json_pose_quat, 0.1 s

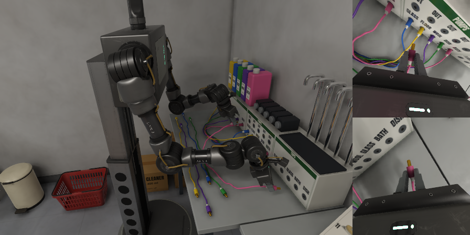R 574 -260 87, 43 3 -90, -12 -99 -10, 16. L 480 147 153, 40 15 -90, 53 -84 9, 16. Base. Camera 293 -913 745, -11 88 -46, 99 9 -6
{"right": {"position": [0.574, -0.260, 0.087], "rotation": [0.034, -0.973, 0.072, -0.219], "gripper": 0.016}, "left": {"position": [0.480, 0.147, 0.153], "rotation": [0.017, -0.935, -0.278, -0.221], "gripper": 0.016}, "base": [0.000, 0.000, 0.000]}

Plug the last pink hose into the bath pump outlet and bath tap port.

{"right": {"position": [0.594, -0.250, 0.085], "rotation": [0.034, -0.976, -0.002, -0.216], "gripper": 0.000}, "left": {"position": [0.516, 0.092, 0.154], "rotation": [0.015, -0.952, -0.214, -0.218], "gripper": 0.000}}
